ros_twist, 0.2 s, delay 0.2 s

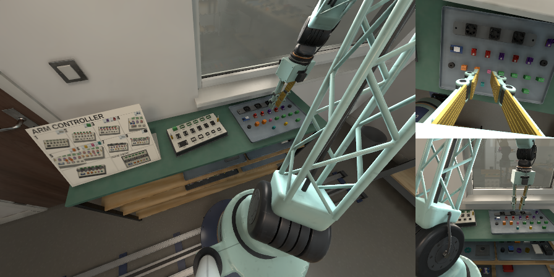R 514 -373 967, 0 3 -100, 5 -100 -3, 34. Base. Camera 48 188 1495, 55 -18 -82, -31 -95 0

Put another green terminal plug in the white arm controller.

twist: {linear: {x: -0.008, y: -0.073, z: -0.144}, angular: {x: 0.01, y: 0.01, z: -0.01}}
gripper: {position: 0.034}
cmd_vel: {linear: {x: 0.000, y: 0.000}, angular: {z: 0.00}}
